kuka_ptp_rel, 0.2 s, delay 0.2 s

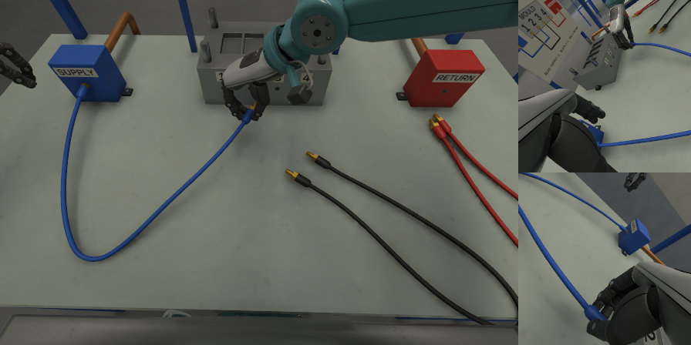R joints 117 19 -112 97 96 -36 4, 513 30 71, 6 -3 -100, 32 95 0, 11, tips 16 33 124, 24 59 126, 7 57 125. L joints 40 69 5 101 98 -96 -31, 450 420 165, 0 0 -100, -65 76 0, 96, tips 15 12 123, 21 -104 125, 4 -107 125. Torso joints 231. Base. Head 1 59. Camera 168 1 419, 51 1 -86, 2 -100 0

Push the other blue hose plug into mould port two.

R: PTP_REL {A1 -4.24, A2 -0.85, A3 4.82, A4 -6.08, A5 6.06, A6 -5.50, A7 -14.58}
R: GRIP(0.0)
L: PTP_REL {A1 -0.10, A2 0.02, A3 0.11, A4 0.04, A5 0.03, A6 0.00, A7 0.00}
